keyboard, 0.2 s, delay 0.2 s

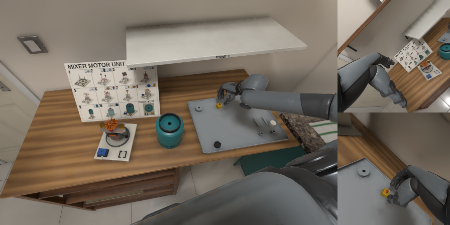R 289 608 532, 0 100 -1, -31 0 95, 27, tips 17 25 124, 26 69 125, 6 69 125, -13 40 67. L -423 108 137, -1 100 0, -1 0 -100, 96, tips 17 13 122, 29 -106 123, 6 -107 125, -18 -107 121. Base. Head -20 54. Camera 1591, 0 80 59, 100 0 0

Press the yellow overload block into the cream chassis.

R> d1 f1
